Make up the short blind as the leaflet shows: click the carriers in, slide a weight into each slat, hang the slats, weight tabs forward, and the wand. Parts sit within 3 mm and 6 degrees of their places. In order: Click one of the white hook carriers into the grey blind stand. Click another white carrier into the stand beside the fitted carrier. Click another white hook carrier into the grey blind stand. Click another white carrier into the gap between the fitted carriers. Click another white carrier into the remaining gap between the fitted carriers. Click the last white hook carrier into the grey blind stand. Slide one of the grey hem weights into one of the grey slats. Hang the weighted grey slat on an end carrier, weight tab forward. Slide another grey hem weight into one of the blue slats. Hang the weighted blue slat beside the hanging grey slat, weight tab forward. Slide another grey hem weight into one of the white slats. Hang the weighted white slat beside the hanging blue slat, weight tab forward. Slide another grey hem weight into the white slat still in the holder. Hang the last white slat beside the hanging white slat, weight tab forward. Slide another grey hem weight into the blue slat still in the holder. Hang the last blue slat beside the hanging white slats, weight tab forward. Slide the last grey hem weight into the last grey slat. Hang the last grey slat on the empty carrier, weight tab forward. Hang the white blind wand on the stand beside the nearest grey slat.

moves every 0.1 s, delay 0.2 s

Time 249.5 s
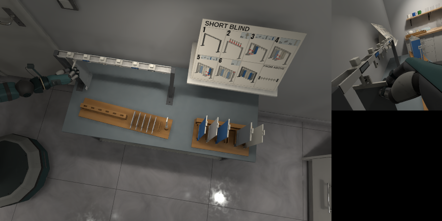C575 R389760371533548581594490468000t515543624i521552625m505553625e273707297

hold
R500500500
hold
Rt504530484i497478488m500488493
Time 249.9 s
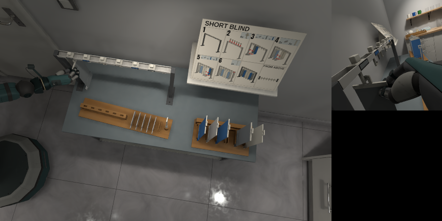C575 R389761371533548581594490468000t515543624i521552625m505553625e273707297

Rt501511496i499492497m500496498
Rt500499500i500501500m501501500
Rt500497500i500503500m502503500
Rt500496500i500505500m500505500
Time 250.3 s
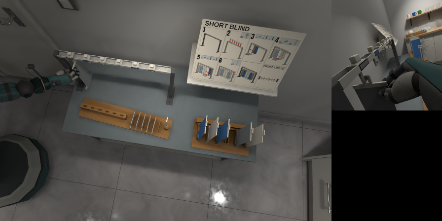C575 R389761371533548581594490468000t515542624i522552625m502552625e273707297

R500500500t500490500i500509500m500510500
Rm500507500
Rt500494500i500504500m500503500
R500500498
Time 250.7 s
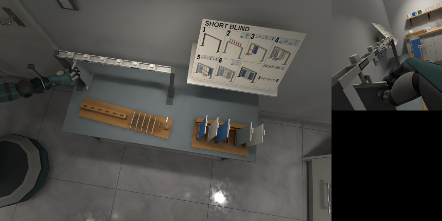C575 R389761371533548581594490468006t515537624i522558625m504559625e273707297

R498500490500501499500
R496499481500502499500
R495499474499503500500
R494500474
